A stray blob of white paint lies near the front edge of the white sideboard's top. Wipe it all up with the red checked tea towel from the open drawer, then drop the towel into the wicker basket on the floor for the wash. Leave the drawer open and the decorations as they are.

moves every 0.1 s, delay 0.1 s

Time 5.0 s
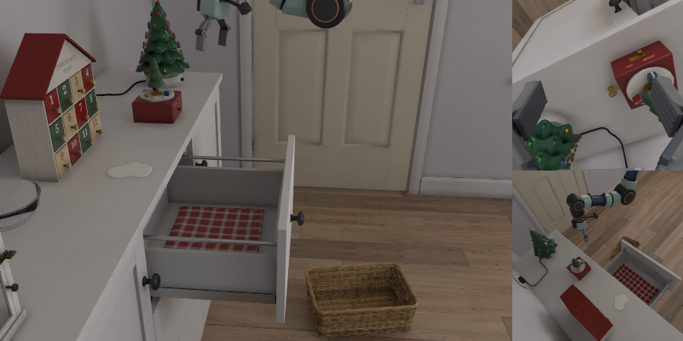C528 R469591602488599497452491413096e544559579

hold
B500505500
B500516500
B500527500
B500529500
B500518500
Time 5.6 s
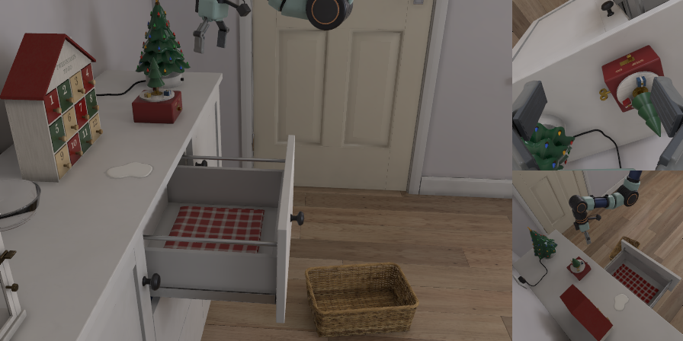C528 R468591592488599497452491413096e543559570

hold
hold
hold
hold
hold
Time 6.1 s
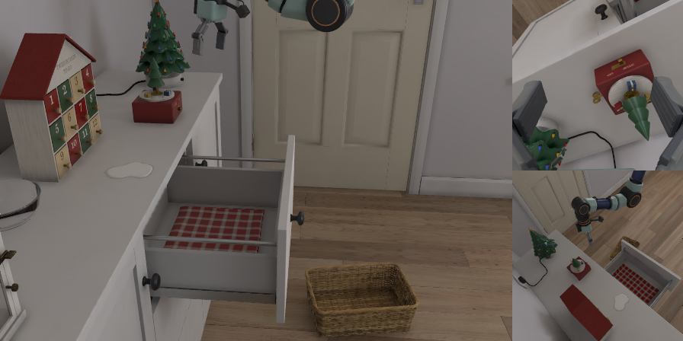C528 R469591592488599497452492413096e543559569

hold
R500502494499506501500
R501504487498514503500
R502506479497521505500
R502507475496526506500
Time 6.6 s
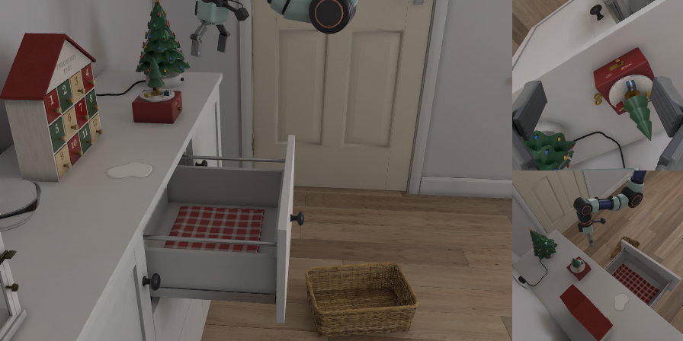C528 R469592587484599497438488422096e546561567

R502509469494532506500
R503510467492535507500
R503511464491537507500
R503511465490537506500
R503512464488538506500
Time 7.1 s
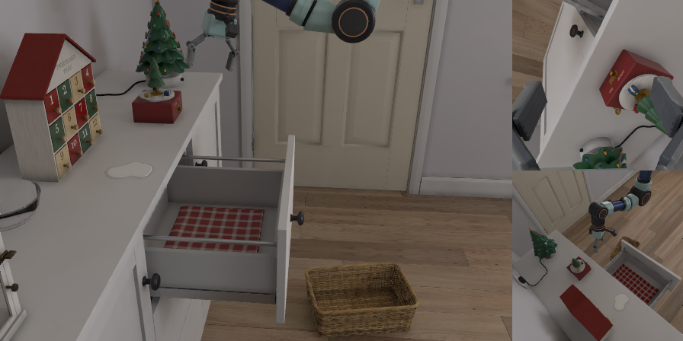C528 R470597571472596498408472474096e558564560

R504513464487538506500
R504513465487537505500
R503513466486536504500
R503514465485537503500
R504514467485536503500
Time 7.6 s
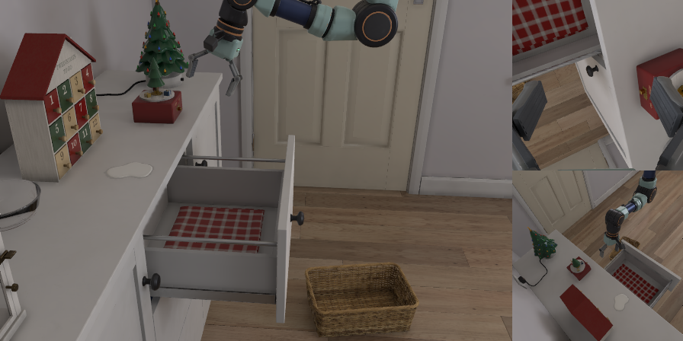C528 R471605551462593499419467549096e568566557

R503514467484536503500
R504515467484536502500
R504516467483536501500
R504515468483535501500
R504514472485531500500
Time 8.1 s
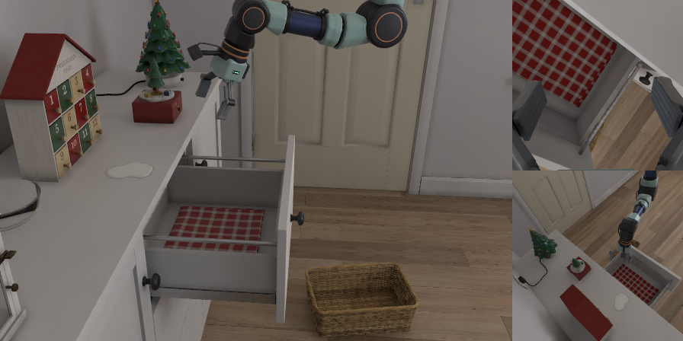C528 R473612534458591499466486593096e570566556

R503513475487528500500
R502510481489523500500
R502508486491517500500
R501504492495509500500
R500501497498503500500
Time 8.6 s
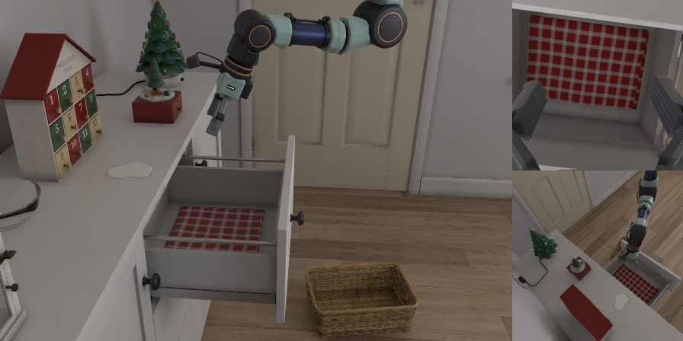C528 R474617527458591499496499600096e569566556

R500500500
R500500500
hold
R500504500e500504500
R500512500e500512500
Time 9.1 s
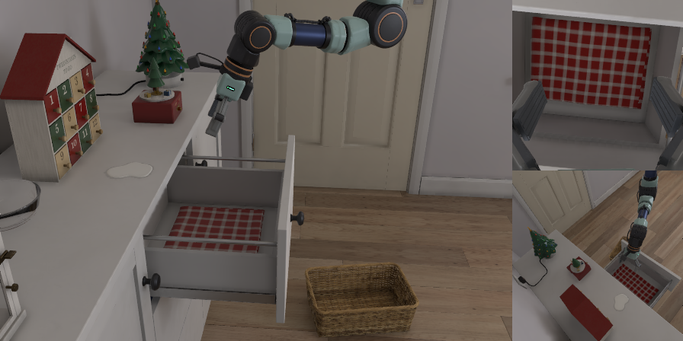C528 R474618526458591499497500600096e569566556

R500520500e500519500
R500526500e500522500
R500527500e500522500
R500524500e500522500
R500522500e500523500
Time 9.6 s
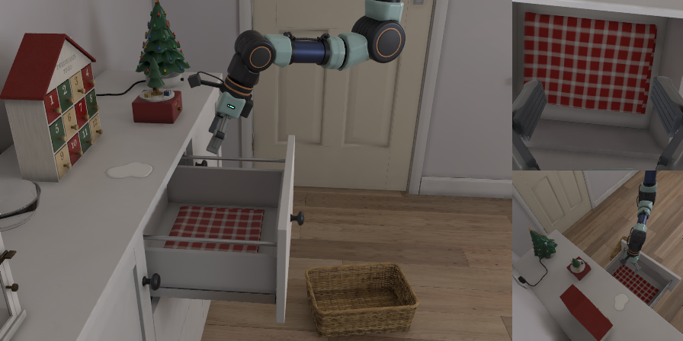C528 R474630526458591499497500600096e569577556

R500521500e500523500
R500522500e500522500
R500521500e500522500
R500516500e500522500
Re500514500
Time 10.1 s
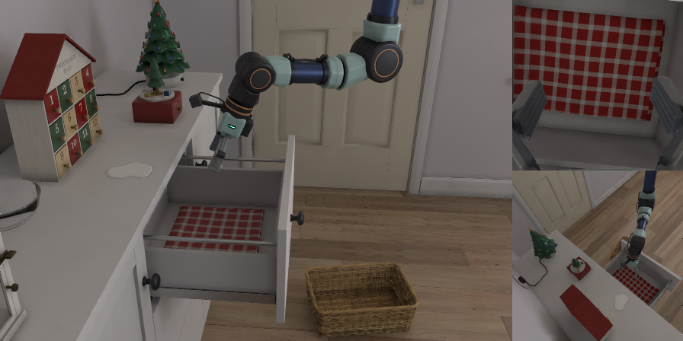C528 R474640526458591499497500600096e569588556

R500502500
hold
hold
hold
R499512500
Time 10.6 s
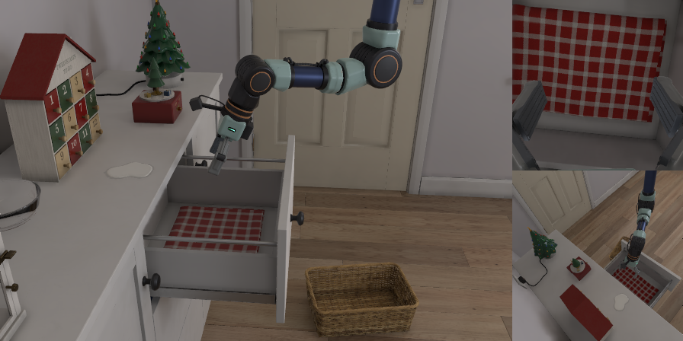C528 R474640526458591499497500600096e569589556

R498524500
R496535500
R496541500
R496548500
R496550500
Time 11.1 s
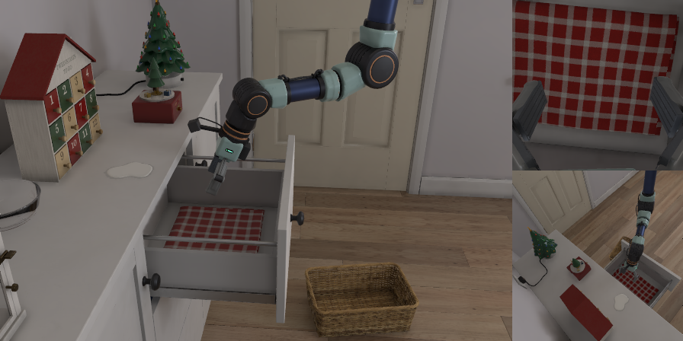C528 R472661526458591499497500600096e566589554

R495551500
R495550500
R496542500
R498535500
R498527500
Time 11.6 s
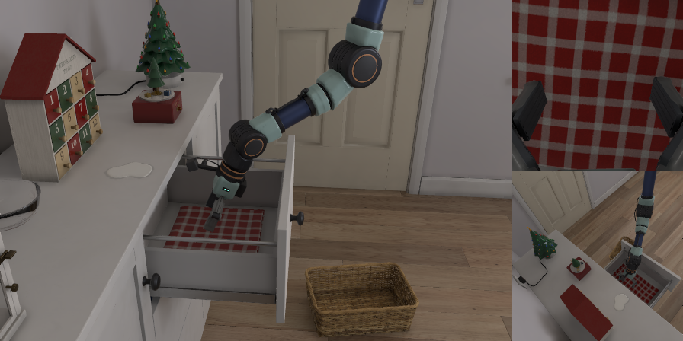C528 R469683527458591499497500600096e554587550

R499520500
R499511500
hold
hold
hold
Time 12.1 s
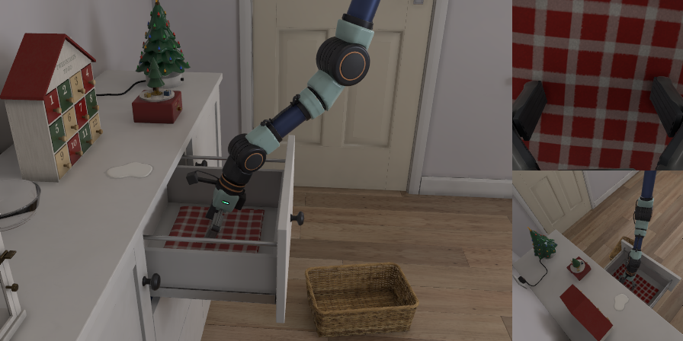C528 R469687527458591499497500600096e549585548

R500501500
R500504500
R500506500
R500506500
R500506500
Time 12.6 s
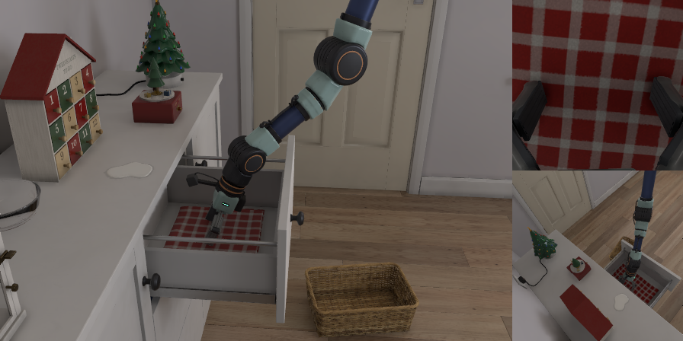C528 R469689527458591499497500600096e547585547

R500506500
R500506500
R501506500
R501500501
hold
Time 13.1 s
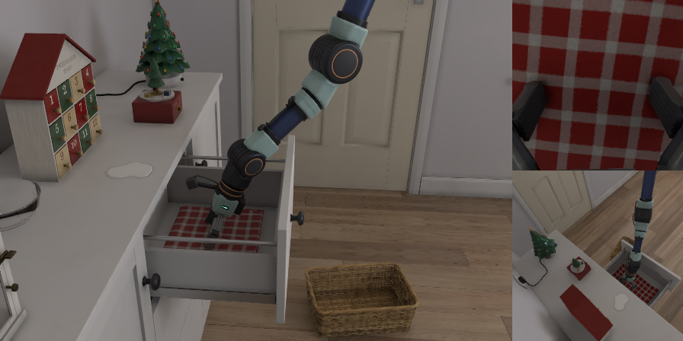C528 R469690526458591499497500600096e545584547

hold
hold
hold
hold
R501502501
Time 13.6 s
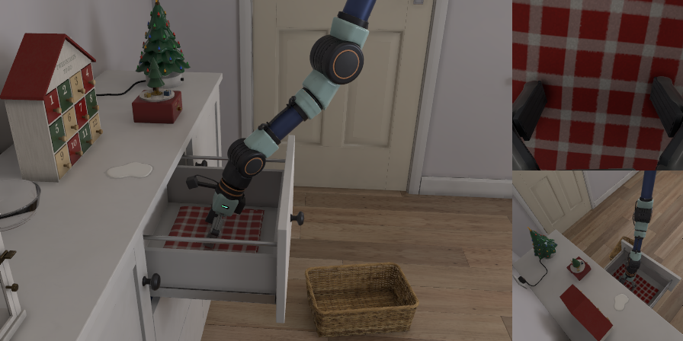C528 R469690526458591498497500600096e545584547

R501503501
hold
hold
R501502501500500500490
R501502501500500500490
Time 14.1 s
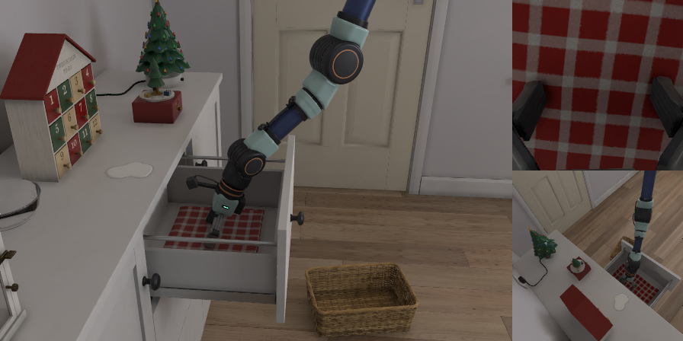C528 R469690526458591498497500600096e545584547

R501502501500500500490
R502503501501500500490
R503504501501500500490
R503504502500500499490
R504505503500500499490
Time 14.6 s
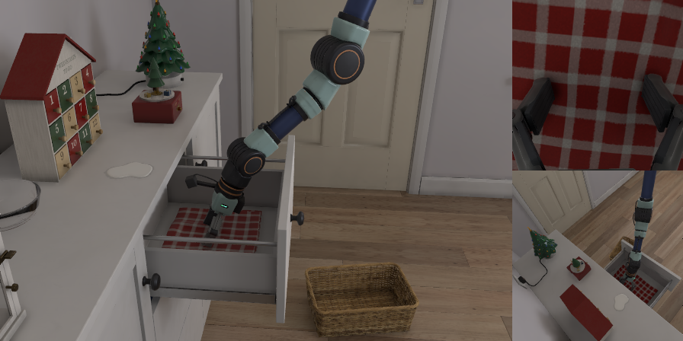C528 R468689526458591498496501600081e546584547

R504505503501500500490
R505505502501500500490
R505505503501500499490
R505505503500500499490
R506505503500501499490
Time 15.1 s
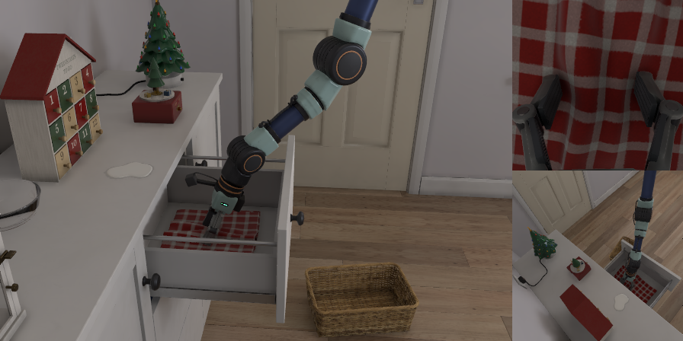C528 R468687526457590498496501600065e547585548

R506505503501501500490
R506506502501500500490
R506506502500500499490
R506506503500500499490
R506506503501500499490
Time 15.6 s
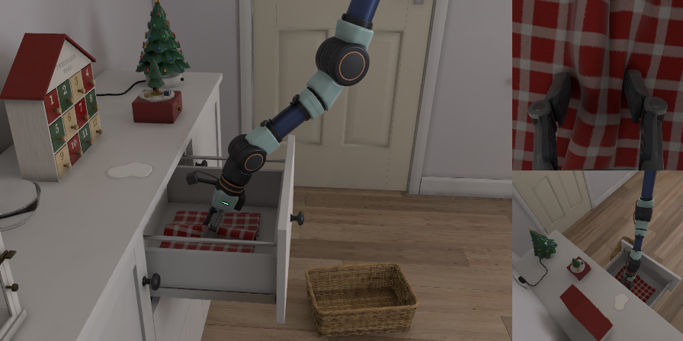C528 R469687526457590498497501600048e549585548

R506505502501500499490
R505505502500500499490
R505505503500500499490
R505505502501500499490
R505505501501500499490
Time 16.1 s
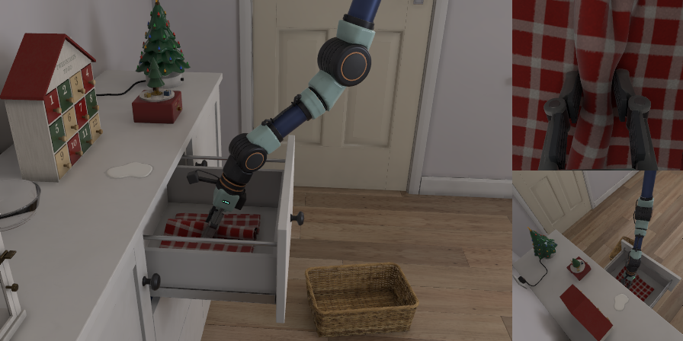C528 R469686526457590498496500600027e550586548

R505505501500500499490
R504505502500500499490
R504505503501500499491
R504504503501500499492
R504504502500500499494
